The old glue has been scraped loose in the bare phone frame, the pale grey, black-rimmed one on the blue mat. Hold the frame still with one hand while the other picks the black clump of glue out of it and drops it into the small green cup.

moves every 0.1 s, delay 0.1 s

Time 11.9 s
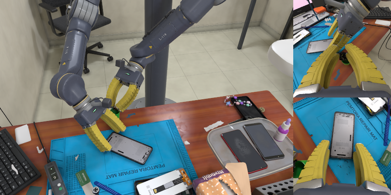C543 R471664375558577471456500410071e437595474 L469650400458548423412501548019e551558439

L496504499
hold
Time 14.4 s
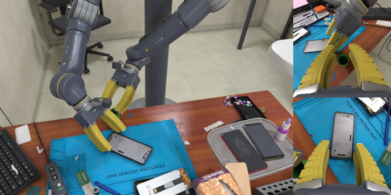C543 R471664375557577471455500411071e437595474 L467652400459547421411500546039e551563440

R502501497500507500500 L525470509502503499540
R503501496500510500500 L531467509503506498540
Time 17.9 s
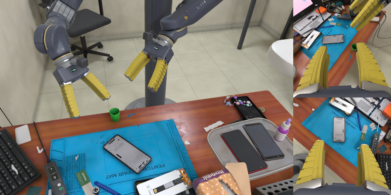C543 R455633383546577455430500428095e408604492 L493628406449557436421500562081e579529437

hold
hold
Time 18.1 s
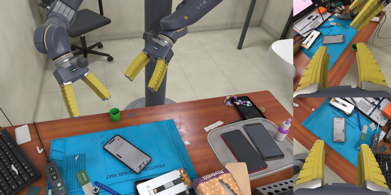C543 R455633383546577455430500428095e408604492 L493628406449557436421500562081e579529437

hold
hold
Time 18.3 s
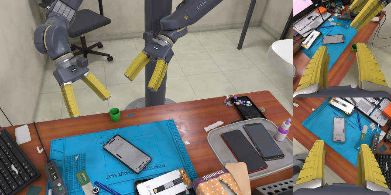C543 R455633383546577455430500428095e408604492 L493628406449557436421500562081e579529437

hold
hold
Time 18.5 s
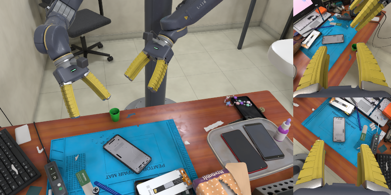C543 R455633383546577455430500428095e408604492 L493628406449557436421500562081e579529437

done
